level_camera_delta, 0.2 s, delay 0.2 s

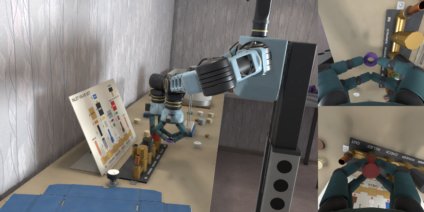R 18 451 1284, 0 100 0, 7 0 -100, 15, tips 20 -15 129, 19 16 129, -19 15 129, -19 -15 129. L 74 427 1106, 0 100 0, -97 0 23, 22, tips 19 18 109, 19 -20 110, -19 -7 108, -19 7 108. Base. Camera 1348, 2 25 97, 100 -7 0

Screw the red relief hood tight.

R501499500500522500485t498524487i501461473m501462473r501539472 L500500500500500500485t500498499i500503499m500501499r500499499 B500500500
